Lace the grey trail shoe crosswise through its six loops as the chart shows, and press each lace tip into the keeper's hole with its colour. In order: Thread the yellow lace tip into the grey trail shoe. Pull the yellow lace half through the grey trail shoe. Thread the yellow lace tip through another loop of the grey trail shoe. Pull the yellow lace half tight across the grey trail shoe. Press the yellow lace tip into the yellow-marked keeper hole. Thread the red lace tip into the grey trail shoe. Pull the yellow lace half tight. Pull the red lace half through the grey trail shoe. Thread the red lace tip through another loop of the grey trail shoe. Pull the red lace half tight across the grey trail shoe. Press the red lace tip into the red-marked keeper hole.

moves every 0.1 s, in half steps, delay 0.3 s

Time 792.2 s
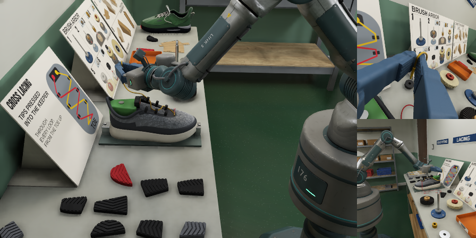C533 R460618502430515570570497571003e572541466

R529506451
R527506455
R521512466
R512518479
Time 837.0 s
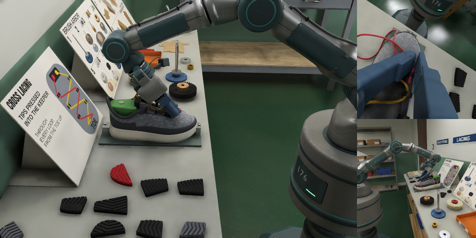C533 R505642474563577494518478404003e554561476

R503496499500500500500
hold
hold
hold
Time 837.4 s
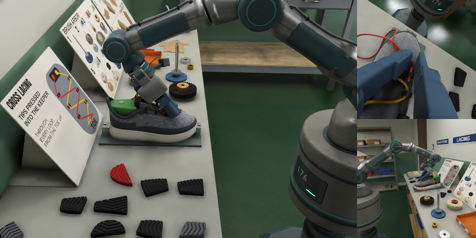C533 R505642474563578494518478404010e554560476

hold
R504498501500500500503
R504498501500500500503
R503498499500500500503
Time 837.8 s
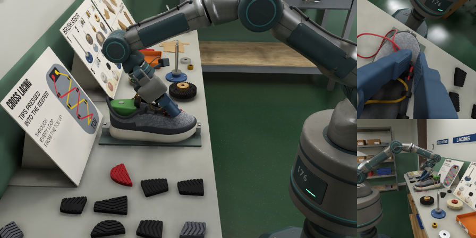C533 R505642474563578494518478404010e554561476

R502498501500500500503
R503500503500500500497
hold
R504496501501502503497
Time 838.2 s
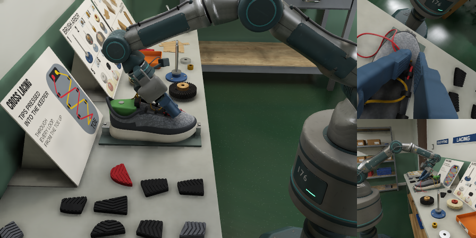C533 R505641474563578494518478404012e554561476

R508490496503504510500
R510488495506508519500
R512490496511514531500
R509494496513518541500
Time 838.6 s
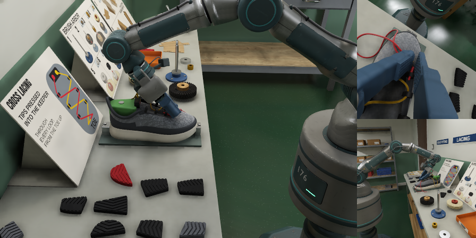C533 R505642474562578494518478404006e555560476

R507496497514520544500
R502498500513520545500
R498500502513518546500
R496500502511514541500
